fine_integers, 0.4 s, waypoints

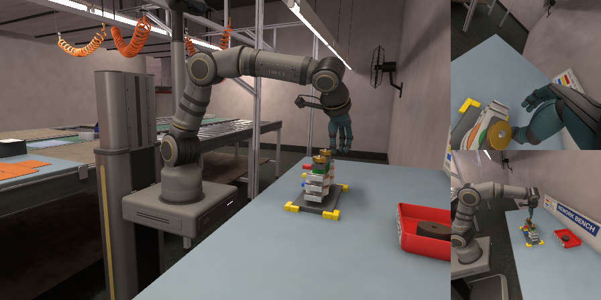R 510 95 120, 0 0 -100, 34 94 0, 38, tips 12 16 104, 17 67 106, 4 68 105. Base. Camera 582 -698 258, -45 87 -19, 89 46 0
50970,9472,11958,-5483,-30911,8,3838,1243,1644,10408,1747,6733,10572,359,6752,10547,0,0,0

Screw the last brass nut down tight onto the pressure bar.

48291,6583,11994,-5479,-30927,11,4655,1289,790,10500,1744,6753,10573,362,6758,10543,-4,-1,-2
